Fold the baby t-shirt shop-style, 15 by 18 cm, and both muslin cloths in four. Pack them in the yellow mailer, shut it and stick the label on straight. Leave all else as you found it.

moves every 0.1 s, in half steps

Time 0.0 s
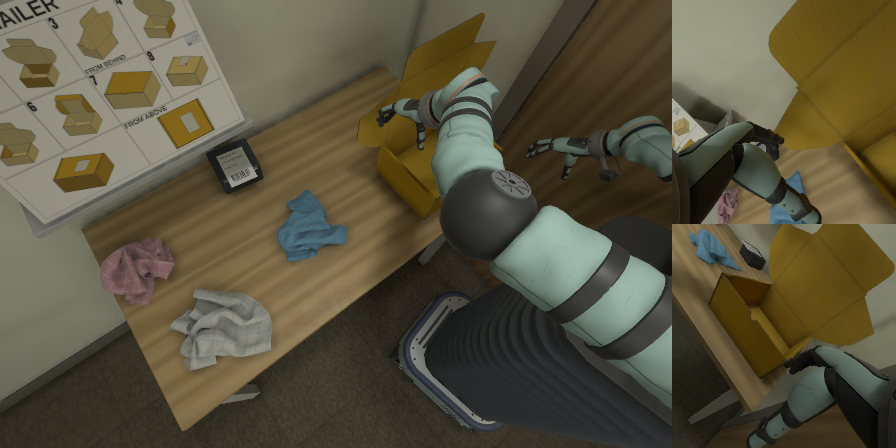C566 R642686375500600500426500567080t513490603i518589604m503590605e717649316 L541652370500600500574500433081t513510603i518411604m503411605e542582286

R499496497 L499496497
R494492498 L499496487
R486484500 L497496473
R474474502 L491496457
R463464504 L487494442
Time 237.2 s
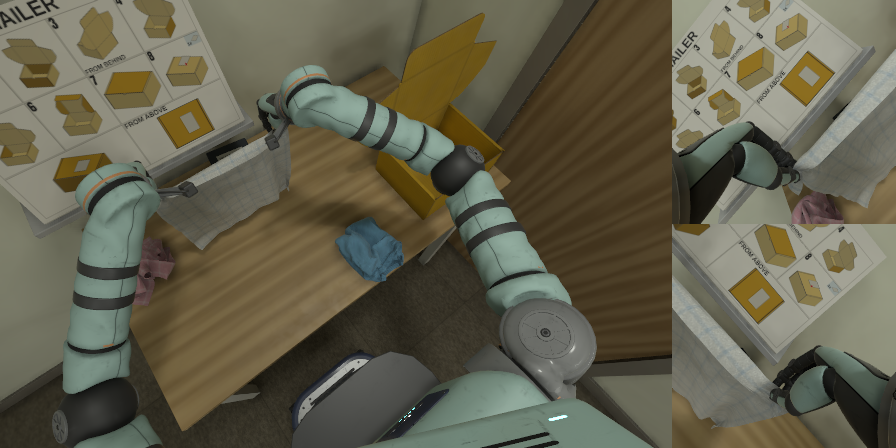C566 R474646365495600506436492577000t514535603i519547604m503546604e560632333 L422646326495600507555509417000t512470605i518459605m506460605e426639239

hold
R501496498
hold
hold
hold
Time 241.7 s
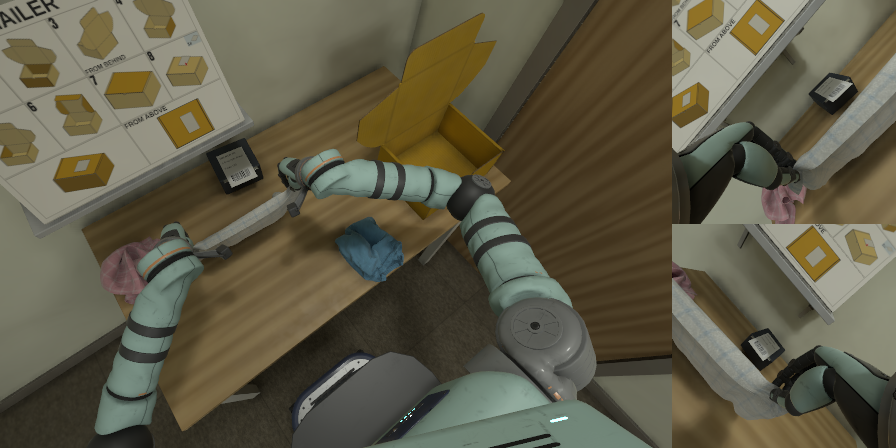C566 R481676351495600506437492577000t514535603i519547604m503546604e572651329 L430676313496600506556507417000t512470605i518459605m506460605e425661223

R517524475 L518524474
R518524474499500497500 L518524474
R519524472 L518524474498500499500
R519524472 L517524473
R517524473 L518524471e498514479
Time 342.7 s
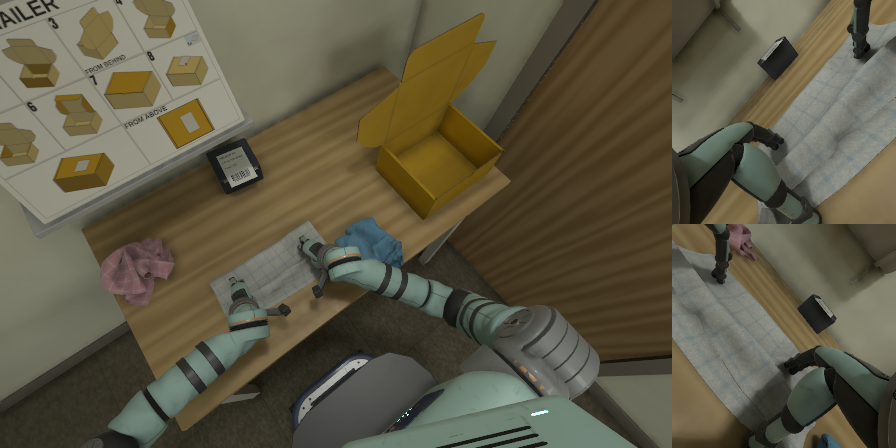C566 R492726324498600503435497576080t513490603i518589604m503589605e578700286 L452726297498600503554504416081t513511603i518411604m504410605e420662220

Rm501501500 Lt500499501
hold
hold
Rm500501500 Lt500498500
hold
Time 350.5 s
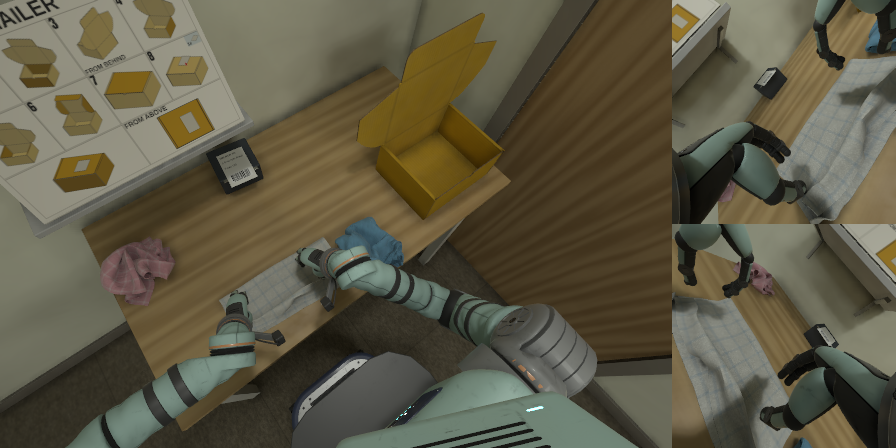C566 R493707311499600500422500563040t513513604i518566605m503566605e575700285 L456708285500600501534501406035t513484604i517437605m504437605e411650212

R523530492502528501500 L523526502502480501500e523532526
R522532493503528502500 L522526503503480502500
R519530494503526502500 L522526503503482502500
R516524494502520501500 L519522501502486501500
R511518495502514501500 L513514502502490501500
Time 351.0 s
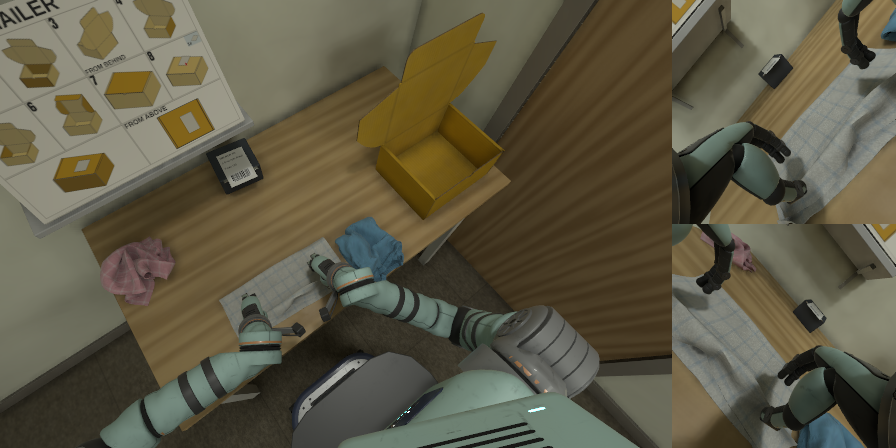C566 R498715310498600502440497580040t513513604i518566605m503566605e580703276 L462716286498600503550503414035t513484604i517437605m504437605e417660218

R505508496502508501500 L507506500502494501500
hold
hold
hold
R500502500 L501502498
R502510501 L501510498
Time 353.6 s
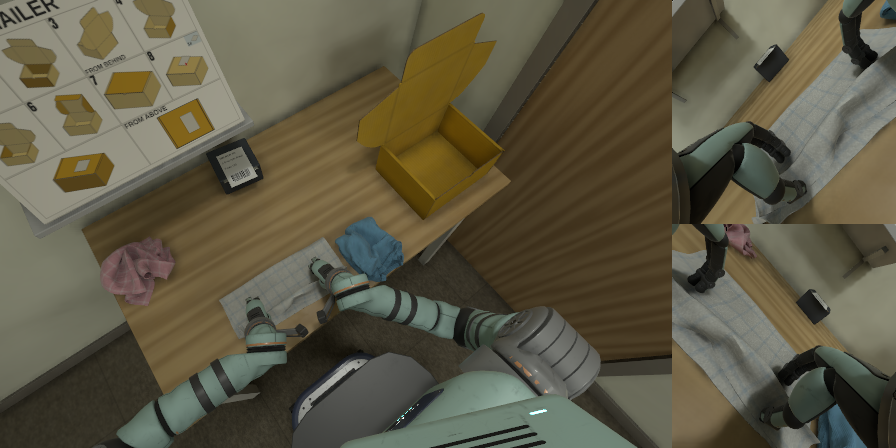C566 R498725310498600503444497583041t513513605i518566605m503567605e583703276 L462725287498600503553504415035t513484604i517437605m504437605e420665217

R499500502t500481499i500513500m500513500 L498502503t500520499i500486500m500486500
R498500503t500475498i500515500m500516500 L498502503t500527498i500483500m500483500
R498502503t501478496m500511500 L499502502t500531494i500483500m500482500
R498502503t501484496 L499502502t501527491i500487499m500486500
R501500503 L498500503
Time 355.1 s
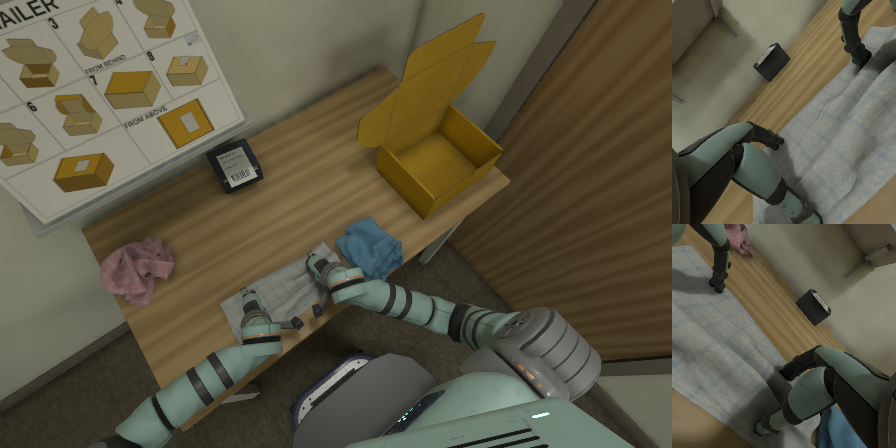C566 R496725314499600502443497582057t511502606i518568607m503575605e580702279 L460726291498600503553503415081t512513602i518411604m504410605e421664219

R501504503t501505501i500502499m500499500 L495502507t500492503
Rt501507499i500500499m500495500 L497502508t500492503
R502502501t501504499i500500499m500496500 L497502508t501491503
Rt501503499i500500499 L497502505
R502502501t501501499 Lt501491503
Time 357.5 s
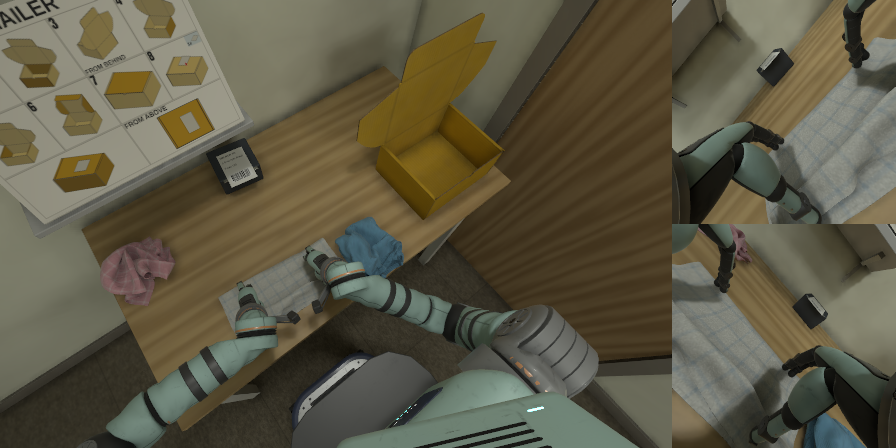C566 R496719314499600502443498582076t512495605i518584606m503583605e577702278 L459720293499600502552503415081t513510603i518411604m504410605e419661220

Rt500501500m500499500 Lt500497501i500501500m500501500
R506494499t500507500i500494500m500493500 L501494496t500492501i500506501m500507500
R508490498t500512500i500489500m500488500 L497490491t500487501i500512501m500512500
R512486501t500511500m500488500 L495484487t500487501i500514501m500512500
R516482501498498499500t500510500i500491500m500488500 L494480481498500499500t500489500i500512500m500512500
R519480501t500504500i500491500m500495500 L490478479t500490500i500511500m500512500
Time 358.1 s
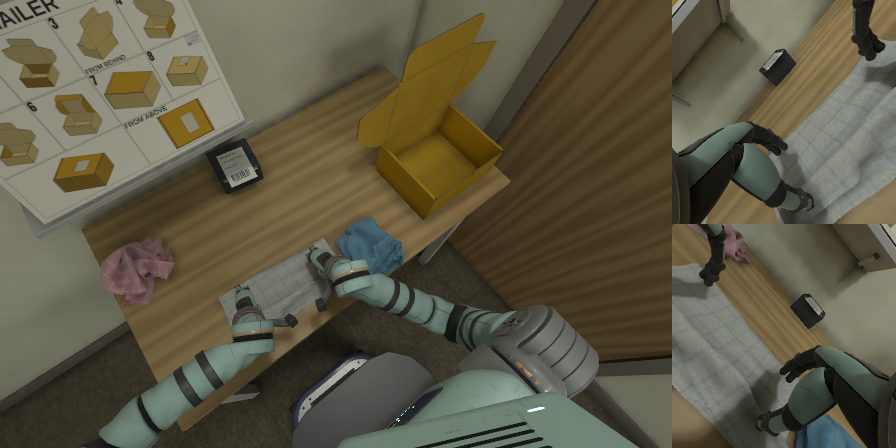C566 R498717315499600501443498582055t513506605i518574606m503572605e578702277 L458718291499600502552503415061t513497605i517424606m504422605e417660217

R519478501t500504500i500497500m500495500 L490476479498500499500t500497500i500501500m500505500
R519478501500498500500t500503500i500497500 L490476479498502499500t500493500i500503500m500502500e483476486
R519478501t500504500i500497500 L490476479t500499500i500502500m500503500
R518480503498498499500t500500499i500499500 L494480481498500499500t500497500m500505500
R513486499t500507499i500495499m500497499 L496486485t500500499i500500499m500501500
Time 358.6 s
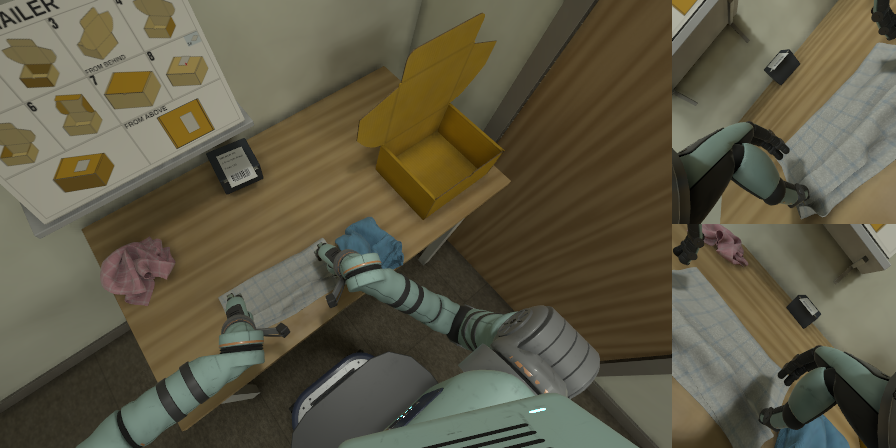C566 R503712315499600500441499581042t513511605i518567606m503566605e580702277 L455712285500600501551501414045t513489605i517432606m504431606e413655213

R507492500t500502500i500499500m500499500 L498490492t500490499i500506499m500503499
Ri500499500 Lt500498500i500502500m500502500
R501496498i500501500m500501500 Lt500494499i500505500m500504499
Rt500499500 Lt500503500i500499500m500501500
hold
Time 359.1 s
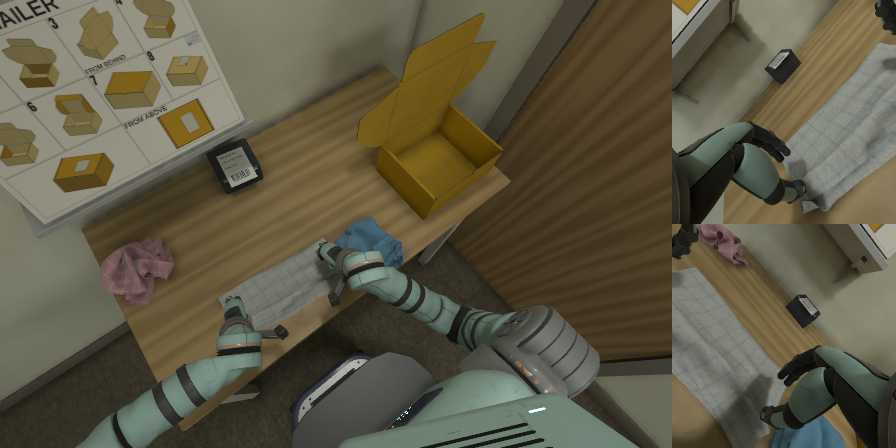C566 R504711315500600500441500580039t513513605i518565605m503565605e580702277 L455711283500600500551500414036t513484604i517436605m504435605e413654212

hold
hold
hold
R505502496500502500500 L504502498500502500500
R510508492502506501500 L507506497500504500500
R512514489502510501500e518502491 L509512497502506501500
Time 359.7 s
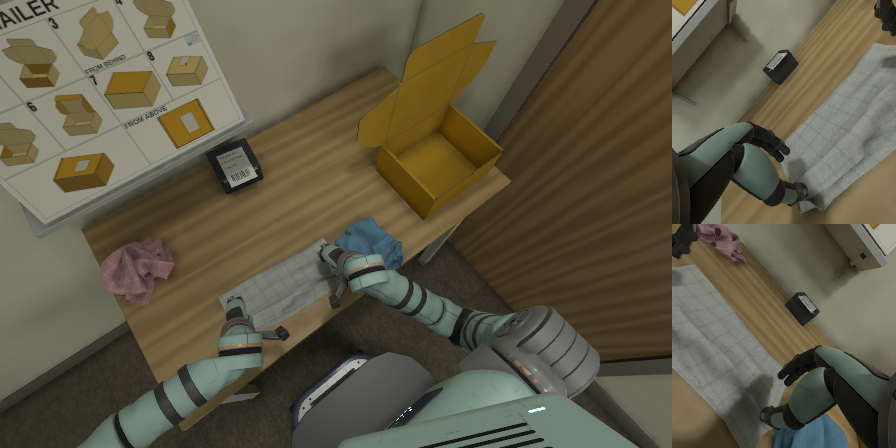C566 R505712315500600500443499582039t513513604i518565605m503565605e581703275 L455712283500600501550500413040t513487604i517434605m504435605e413655212

R514516488502512501500 L512518496501506503500
R512520489502512501500 L511520498501506503500
R510520490502510501500 L508520498502506501500
R505522493502508501500 L507520497
R504524498500506500500 L502522497500504500500
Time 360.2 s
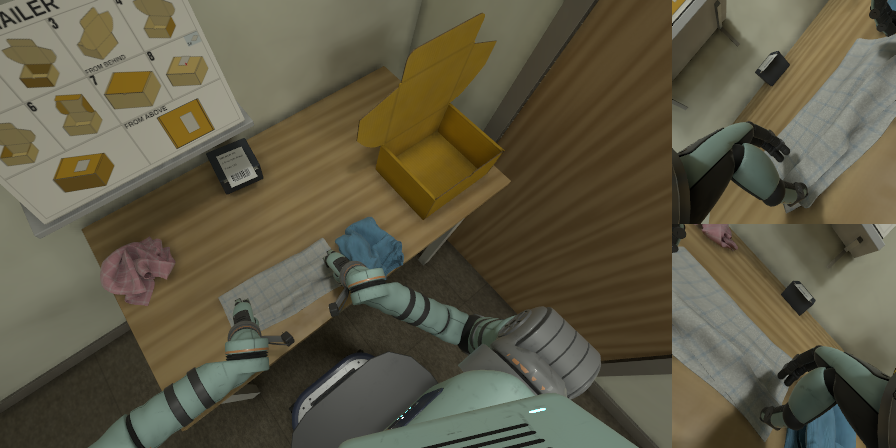C566 R507719313499600502451498587039t513513604i518565605m503565605e585703272 L458718283499600501545501411040t513487604i517434605m504435605e415659212

R503524499 L501524498
R501522498 L501522498
R501518498 L501518498
R501512498 L501512498
R501506498 L501506498
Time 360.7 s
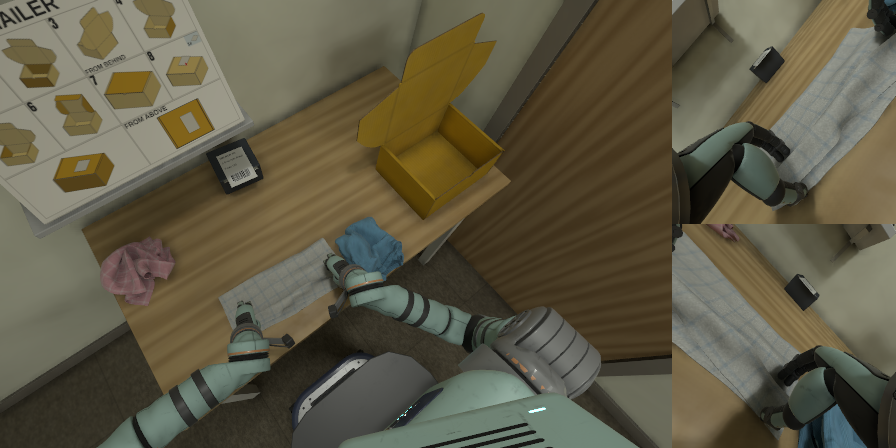C566 R507724313499600501452498588039t513513604i518565605m503565605e588703272 L457724283499600501544501410040t513487604i517434605m504435605e416662211

hold
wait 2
Rt500503500i500497500m500498500 Lt500497500i500502500m500502500
Rt500505500i500495500m500495500 Lt500495500i500505500m500504500
Rt500505500i500495500 Lm500504500
Rt500505500i500495500m500495500 Lt500496500i500504500m500504500
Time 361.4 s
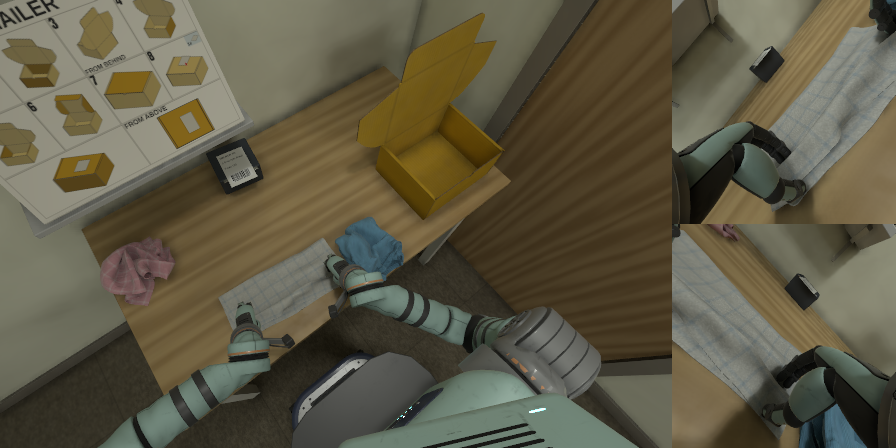C566 R507724313499600501452498588031t513517604i518561605m503561605e588703272 L457724283499600501544501410032t513483604i517439605m504438605e416662211

Rt500504500i500495500m500495500 Lt500496500i500504500m500504500
Rt500504500i500495500 Li500504500m500504500
Rt500504500i500495500m500495500 Lt500496500i500504500m500504500
Rt500504500i500495500m500495500 Lt500496500i500504500m500504500
Rt500504500i500494500 Lt500496500i500504500m500504500
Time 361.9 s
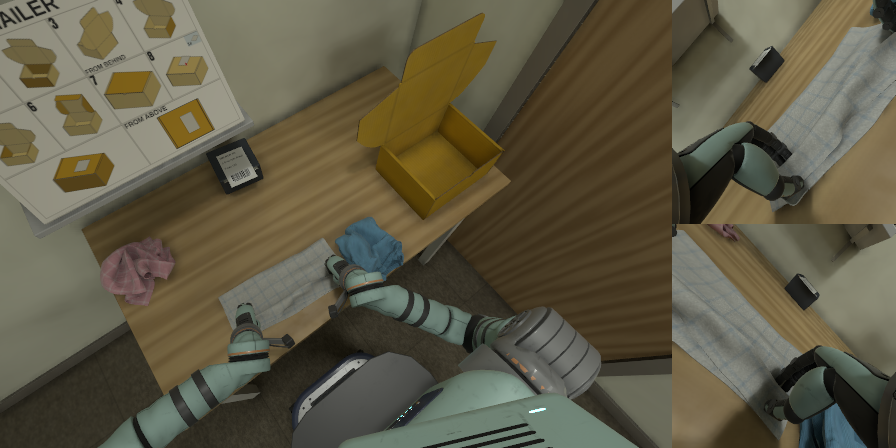C566 R507724313499600501452498588018t513523605i518554606m504554605e588703272 L457724283499600501544501410021t513478604i517444605m504444605e416662211

Rt500504500i500494500m500495500 Lt500496500i500504500m500504500
Rt500504500i500494500m500495500 Lt500496500i500504500m500504500
Rt500505500i500494500m500495500 Lt500496500i500504500m500504500
Rt500505500i500494500m500495500 Lt500496500i500504500m500504500
Rt500505500i500494499m500495500 Lt500496500i500504500m500505500
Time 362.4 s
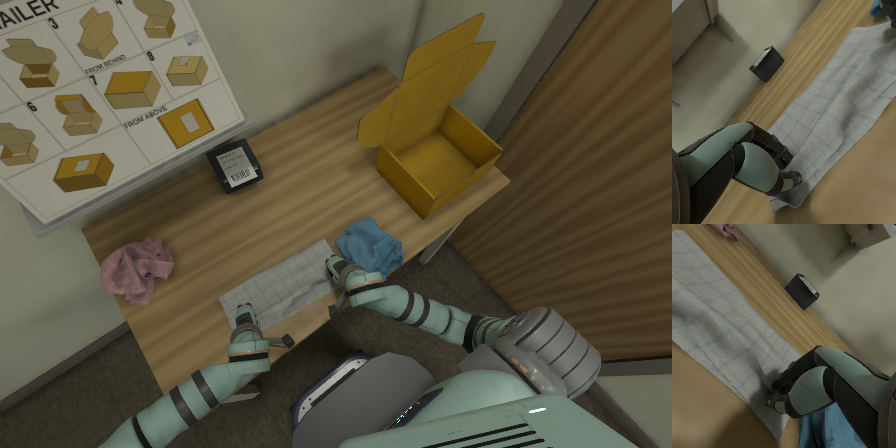C566 R507724313499600501452498588006t513528605i518546606m504548605e588703272 L457724283499600501544501410011t513473604i517449605m504449605e416662211

Rt500505500i500493499m500495500 Lt500496500i500504500m500505500
Rt500505500i500494499m500495500 Lt500496500i500504500m500505500
Rt500506500m500495500 Lt500496500i500504500m500505500
Rt500507500m500494500 Lt500495500i500505500m500505500
Rt500506498m500498499 Lt500495500i500505500m500505500
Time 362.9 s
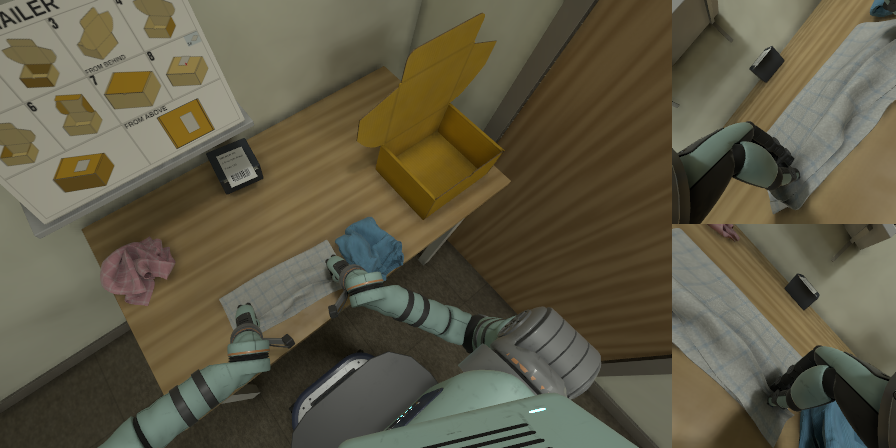C566 R507724313499600501452498588000t513530606i518541605m503542606e588703272 L457724283499600501544501410001t513468605i517454606m504456605e416662211

Rt501512496i499493497m500496498 Lt500494500i500506499m500505500
Rt501517494i499490496m501494497 Lt500492499i500507498m500505499
Rt502519493i498490495m501494497 Lt500492498i500505499m500503499
Lt501487496i499509497m500505497
Lt501482493i499512495m500506496
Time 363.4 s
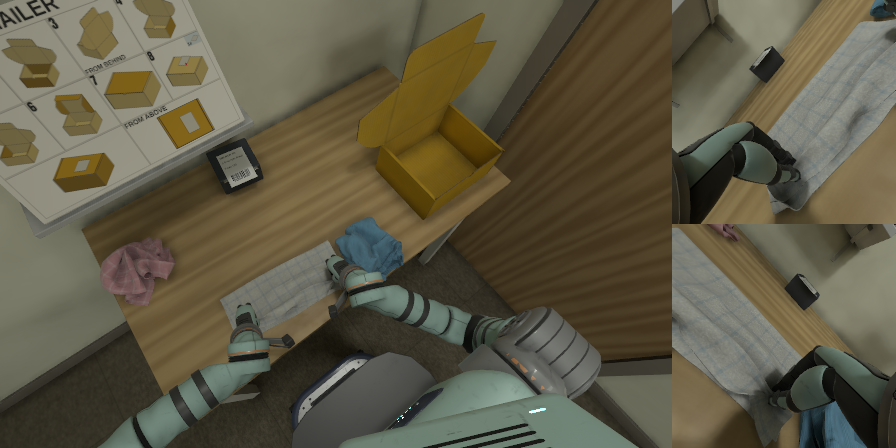C566 R507724313499600501452498588000t511531606i514541605m504541606e588703272 L457724283499600501544501410000t513469606i518456606m504458606e416662211

Lt501481493i499512495m500507496
hold
hold
hold
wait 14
R501490498 L500490500
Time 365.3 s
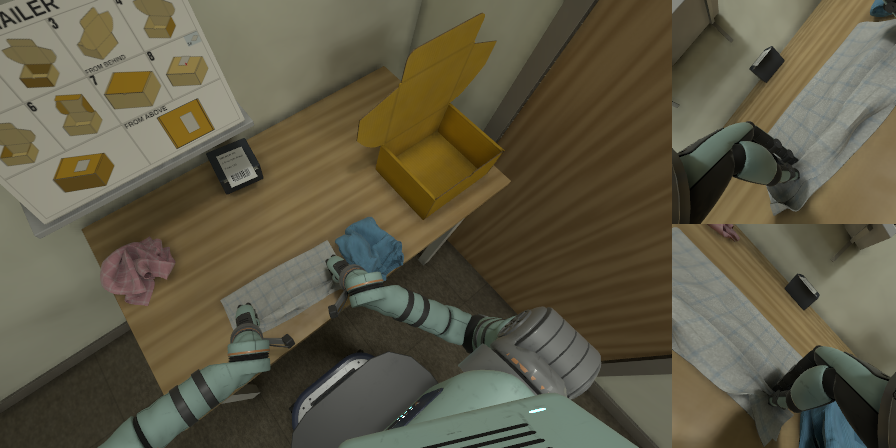C566 R507724313499600501452498588000t512531606i515541605m504541606e588703272 L457724283499600501544501410000t512467606i520457606m502458606e416662211

R500480500 L500480500e495488507
R499472502e487502505 L500472500e494482505
R499468502e484500506 L499468502503498499500e494484505
R498466503e482500505 L497466505t502483494
R495466507500498500500 L497466505500498500500
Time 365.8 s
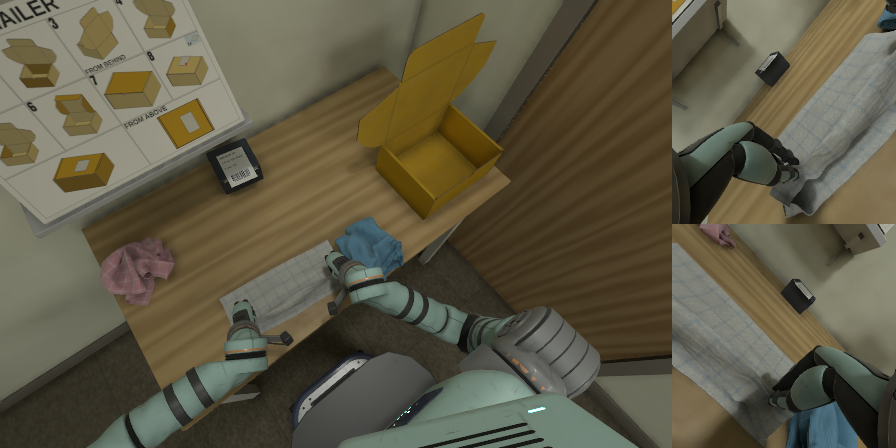C566 R507718313499600501452498588000t512531606i515541605m504541606e584703272 L457717284499600502545502411000t512467605i520457606m502458606e414658212

R493468510500494500500 L495468507
R492470511500494500500 L493470510500498500500
R491470516503494499500 L492470511500496500500
R489472516 L492472511
R489476516500496500500 L493476510
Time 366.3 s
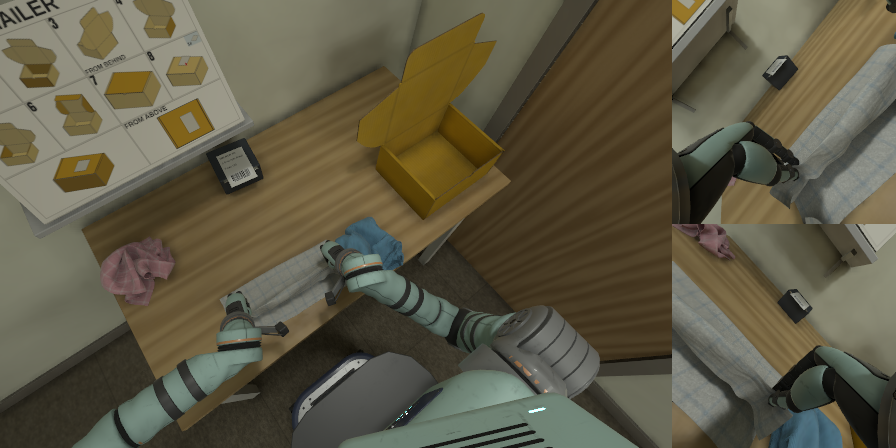C566 R504711317499600502448498585000t512531606i515541605m504541606e578703276 L455710287499600502547502412000t512467605i520457606m502458606e413653214

R492484511 L494482508500498500500
R497490505500498500500
hold
hold
hold
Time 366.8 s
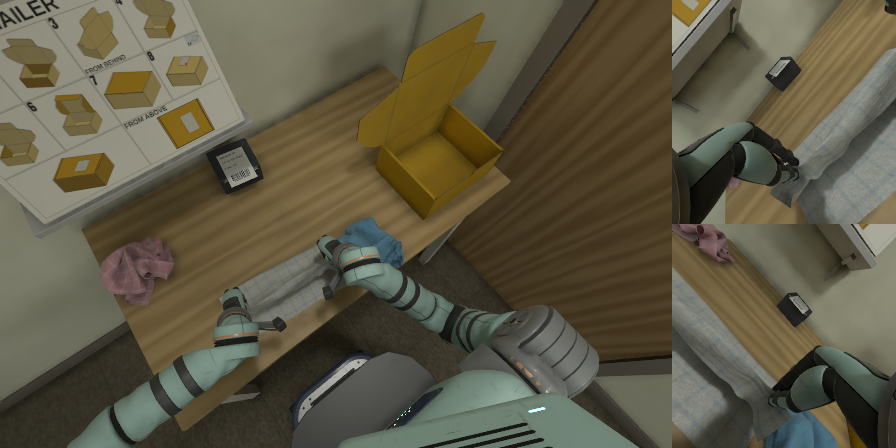C566 R502708319499600502446498584000t512531606i515541605m504541606e576702277 L454708288499600502548502412000t512467605i520457606m502458606e413652214

hold
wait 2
R502492504e501496516 L499490504
R500484510e498492528 L498482510
R497476518500498500500e493490534 L497476518
R495472521498498499500e484488533 L496474524497500501500
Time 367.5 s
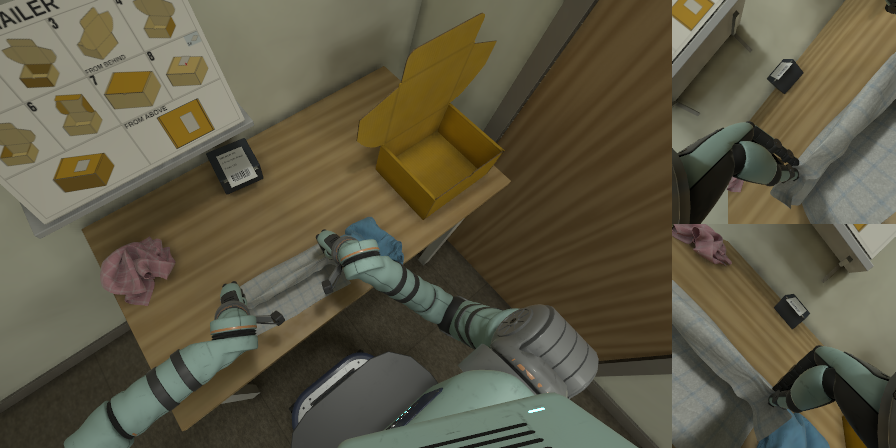C566 R502705322499600501446498584000t512531606i515541605m504541606e575701282 L453704291499600501548502412000t512467605i520457606m502458606e413651216

R493474524e477490526 L492474526
R490476525500498500500 L490476525
R488478524500498500500 L488478524
R487482522 L486482524498502499500
R484486523 L482484526
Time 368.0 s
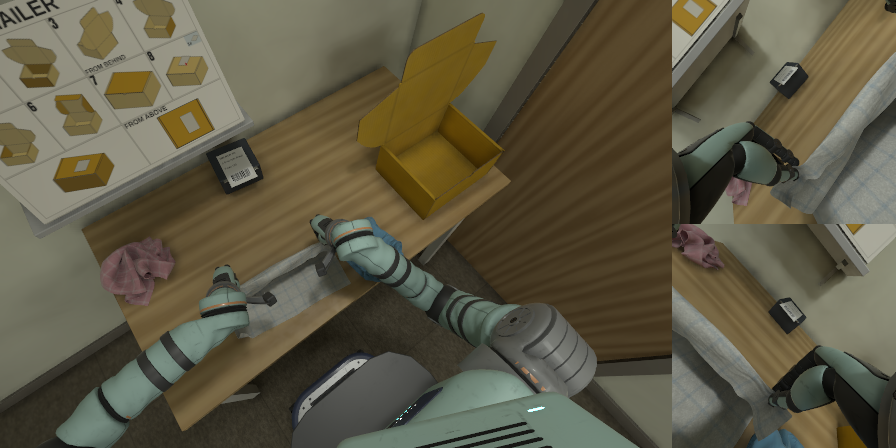C566 R499700328500600501445500583000t512531606i515541605m504541606e569699288 L450700298500600500548500412000t512467605i520457606m502458606e413646220

R482486526500500500500 L482486526
R481488528 L482488526
R481490528 L481490528
R481492528 L481492528
R482494529 L481494528
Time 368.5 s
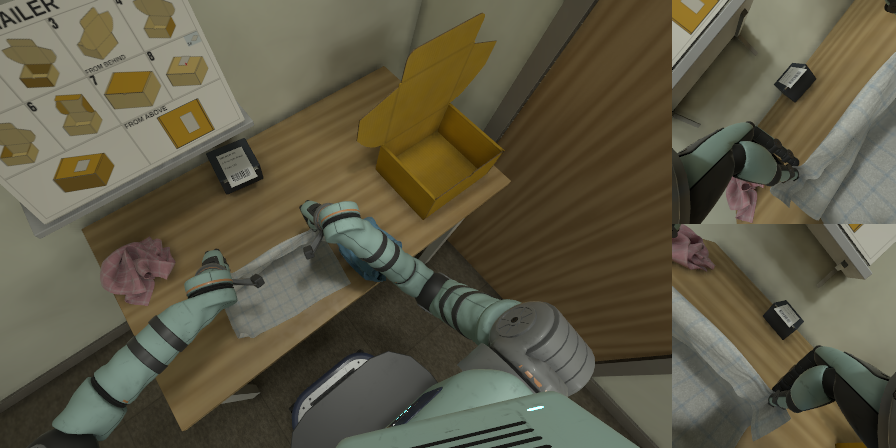C566 R492698337500600500445500583000t512531606i515541605m504541606e563695294 L443697307500600499547499412000t512467605i520458606m502458606e414644223

R482498529 L482498526
R482502526 L482502526
R482506526 L480506525
R482510526 L482510526
R483512525 L482512526
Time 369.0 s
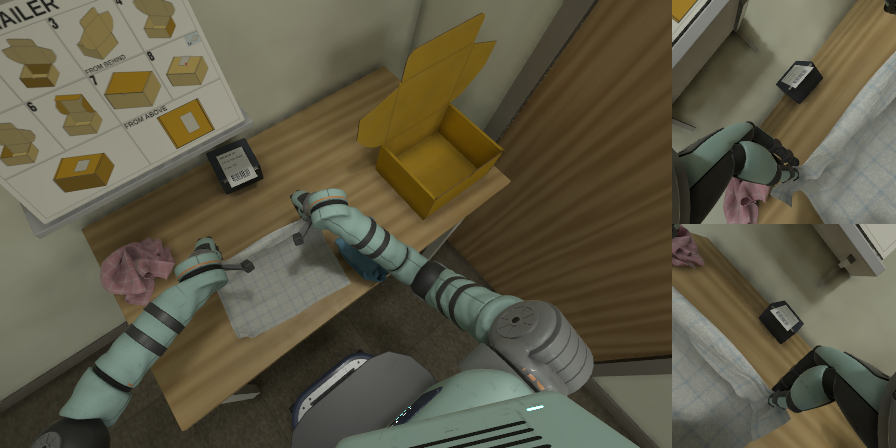C566 R486700345500600500445500583000t512531606i515541605m504541606e560691299 L437700315500600499547499412000t512467605i520458606m502458606e416645226

R483512525 L483514525e511502515
R484514523 L482514522
R484514523 L482514522
R485516521 L485516521
R486518520 L486518520
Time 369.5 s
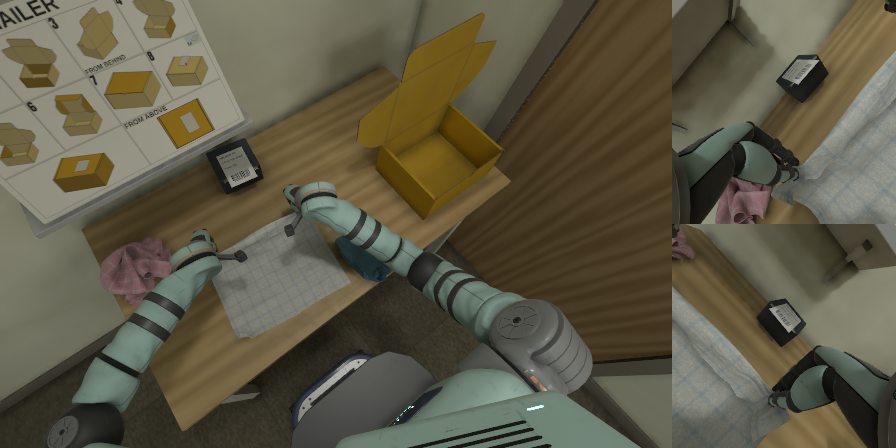C566 R481705351500600500445500583000t512531606i515541605m504541606e558688303 L432705321500600499547499412000t512467605i520458606m502458606e419647230

R486522520 L486522520
R488522521 L485522519
R486522520 L486522520
R487522518 L487522518
R487522518 L486524517
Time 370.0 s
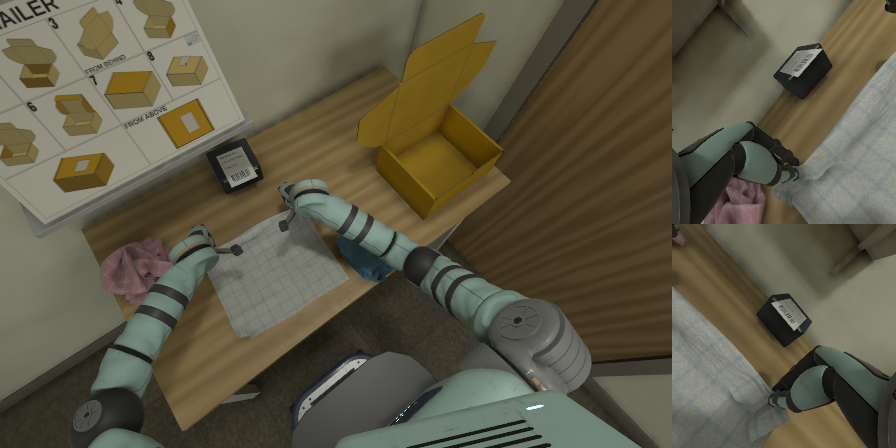C566 R477712357500600500445500583000t512531606i515541605m504541606e556685305 L428712327500600499547499412000t512467605i520458606m502458606e424650235

R487522518 L489524516
R489524516 L487524515
R489524516 L487522515
R491518513 L491518513
R495512507 L494512508
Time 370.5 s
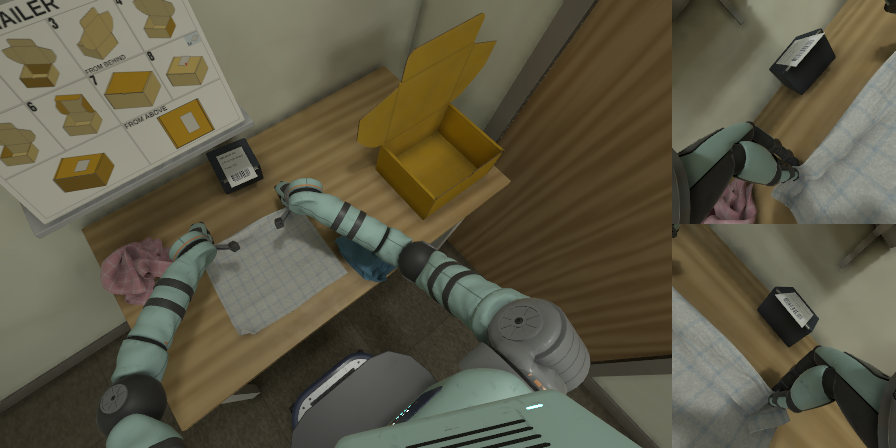C566 R474719362500600500445500583000t512531606i515541605m504541606e552682307 L425719331500600499547499412000t512467605i520458606m502458606e430654239

R499504502
hold
R501496498
hold
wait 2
R499496502t502516495i502490496m500497498 L499498502t502486495i497508497m501505498
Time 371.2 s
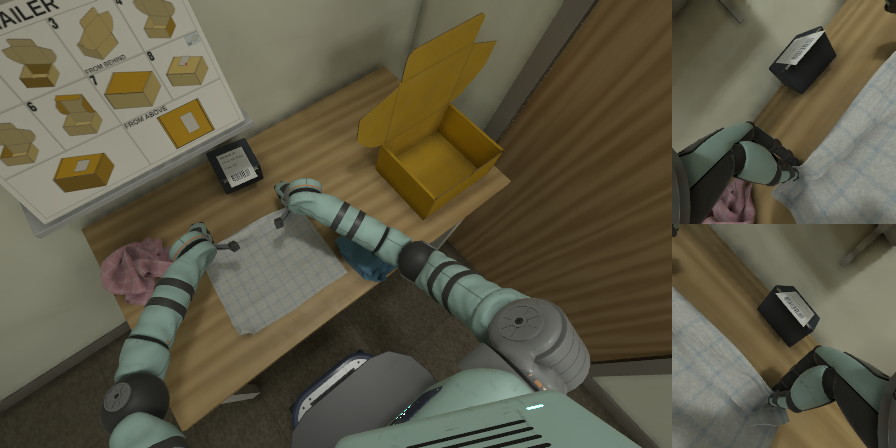C566 R473720362500600500445500583000t512531606i515541605m504541606e552682307 L424720332500600500547500412000t512467605i520458606m502458606e431654240

R494498505t502506497i503499499m499504499 L495498507t501496498i498500499m501497499
R492498509t501495499i502511501m499513500 L490498510502498501500t501507499i498490500m500488500
R491500513t500491499i501516501m500513500 L487500515t501511499i499486500m500484500
R490498515t500489499i500516500m500513500 L489500516t501513499i499485499m501487499
R488498514500498500500t500493500i500509500m500507500 L490498515t500508500i499492500m501494499
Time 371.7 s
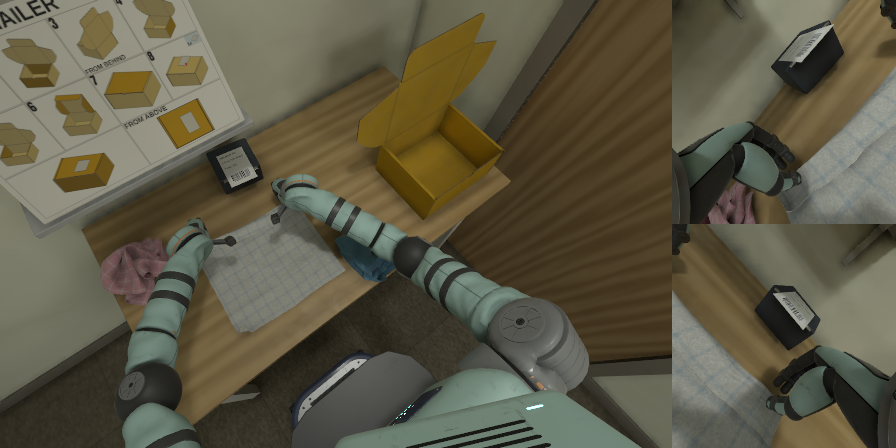C566 R471720366500600500445500583017t513525605i518554606m504554605e549679309 L421721336500600500548500412017t513475604i518446605m503445606e436654244

R490498510i500503500m500503500 L490498510t500503500
R495498507 L494498505
R499496502i500499500 Li500501500
hold
L502496497
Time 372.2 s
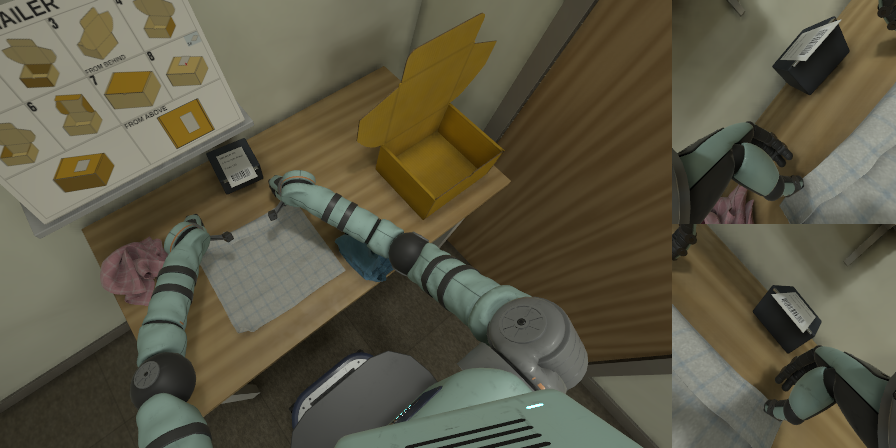C566 R469721368500600500444500583023t513521605i518557606m504557605e546677310 L420721338500600500548500412022t513478604i518443605m503443605e440654247

hold
hold
hold
hold
L502494494
L503494492
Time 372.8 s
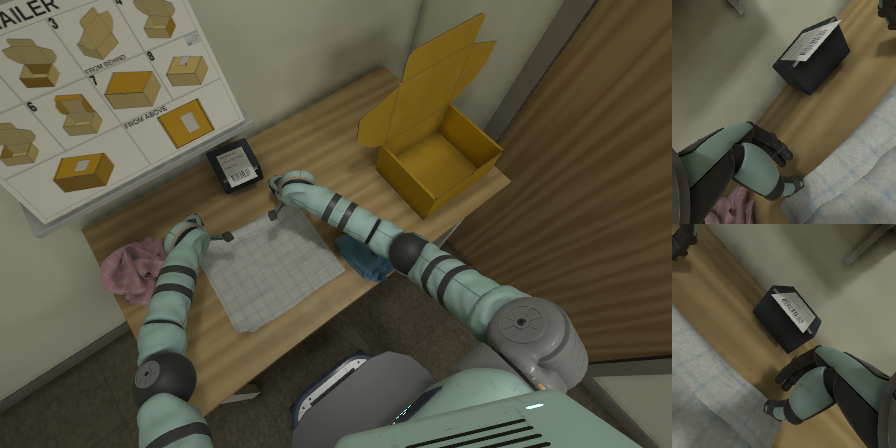C566 R469721368500600500444500583023t513521605i518557605m504557605e547677310 L420721338499600500548500412022t513478604i518443605m503443605e440654247

hold
hold
hold
R502484497t500495500i500505500m500506500 L502484494t500506500i500494500m500494500
R503472495t500492500i500509500m500509500 L503472492t500509500i500491500m500492500
